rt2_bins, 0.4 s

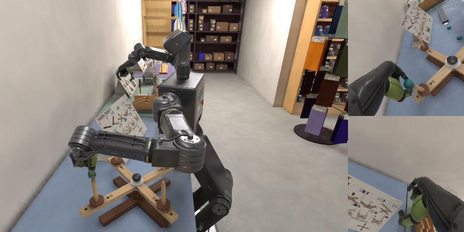R 461 -263 376, 1 1 -100, 100 0 1, 39, tips 15 10 115, 15 84 115, 6 43 74, -10 41 66, -21 39 60. L 234 470 254, 0 -1 -100, -71 71 -1, 13, tips 15 -27 124, 15 -65 125, 7 -45 63, -10 -43 55, -22 -42 51. Base. Camera -213 1007 772, 24 -88 -42, -96 -27 1

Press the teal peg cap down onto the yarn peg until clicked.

0 128 128 128 128 128 128 151 128 128 128 128 128 128 128 128 128 128 128 128 128 128 128 132 128 131 128 130 128 255 128 128 128 128 128 128 128 128 128 128 128 128 128 128 128 128 128 128
